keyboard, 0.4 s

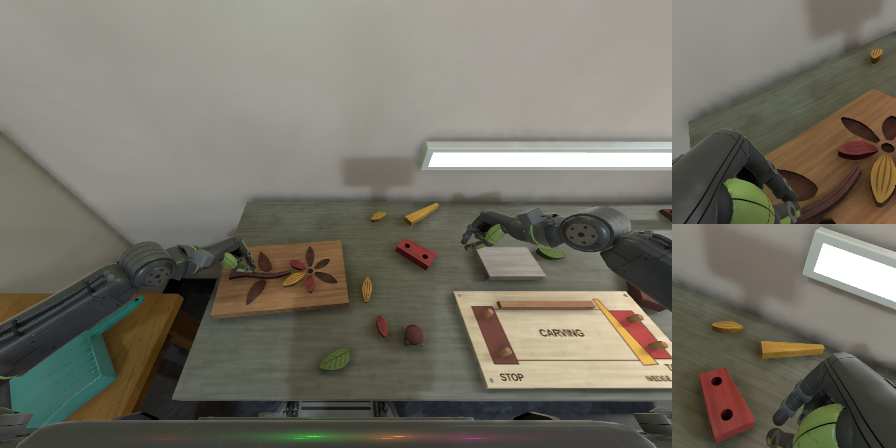R 336 461 339, -38 93 -2, -4 1 100, 0, tips 15 38 124, 16 56 126, 6 43 74, -10 40 66, -21 39 60. L -224 516 303, 41 91 -4, -16 3 -99, 0, tips 15 -41 124, 17 -51 125, 7 -44 66, -10 -41 59, -22 -41 53. Base. Head 0 49. Camera 1328, 0 75 66, 100 0 0

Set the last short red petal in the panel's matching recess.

L> d2 r5 e1 thumb 0 4 1 index -1 -3 1 ring 0 -1 -2 little -1 -1 -2
